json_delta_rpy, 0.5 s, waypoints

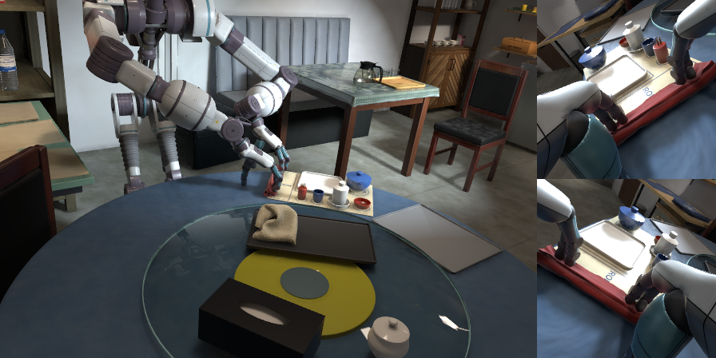R 713 198 26, -8 7 -99, 58 82 1, 95, tips 21 0 153, 30 116 155, 6 115 154. L 589 302 26, 7 -5 -100, -74 -68 -2, 96, tips 21 0 153, 30 -117 154, 6 -116 154. Base. Camera 2048 -608 794, -76 48 -43, 49 86 9

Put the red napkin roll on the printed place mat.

{"right": {"position": {"x": 4.5, "y": 5.3, "z": -3.9}, "rotation": {"roll": -0.5, "pitch": 0.4, "yaw": 0.1}, "thumb": {"thumb_x": 0.1, "thumb_y": 0.1, "thumb_z": 0.0}, "index": {"index_x": 0.1, "index_y": -0.3, "index_z": 0.1}, "middle": {"middle_x": 0.3, "middle_y": 2.5, "middle_z": 0.8}}, "left": {"position": {"x": 4.4, "y": 5.7, "z": -4.0}, "rotation": {"roll": -0.5, "pitch": 0.6, "yaw": 0.0}, "grip": 0.79, "thumb": {"thumb_x": 0.1, "thumb_y": -0.6, "thumb_z": 0.0}, "index": {"index_x": 0.0, "index_y": 2.9, "index_z": 1.0}, "middle": {"middle_x": -0.1, "middle_y": 0.7, "middle_z": 0.2}}, "base": {"forward": 0.1, "left": 0.2, "turn_left": 0.0}}
